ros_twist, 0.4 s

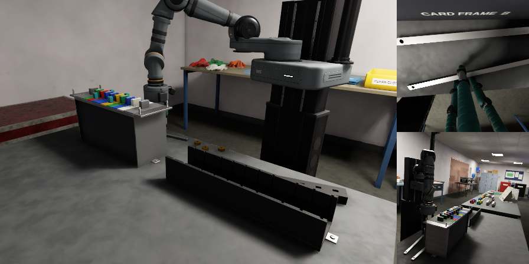R 455 -295 14, -1 1 -100, 82 -57 -1, 37. Base. Camera 941 623 408, -57 -74 -36, -80 60 2

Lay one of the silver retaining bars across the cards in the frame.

twist: {linear: {x: -0.001, y: 0.001, z: -0.002}, angular: {x: 0.00, y: 0.00, z: 0.00}}
gripper: {position: 0.000}
cmd_vel: {linear: {x: 0.000, y: 0.000}, angular: {z: 0.000}}
